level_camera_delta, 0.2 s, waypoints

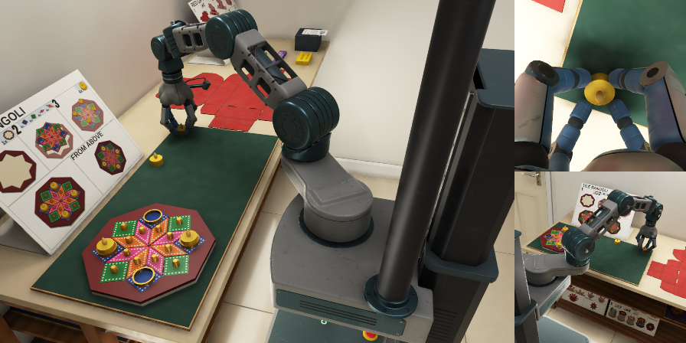R -269 629 1122, 0 100 0, -61 0 -79, 37, tips 0 -28 158, 27 0 158, 0 28 158, -28 0 158. Base. Camera 665, -2 59 81, 100 4 0

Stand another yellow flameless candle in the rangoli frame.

R500500500500500500481t500505500i497500500m500494500r503500500 B500500500
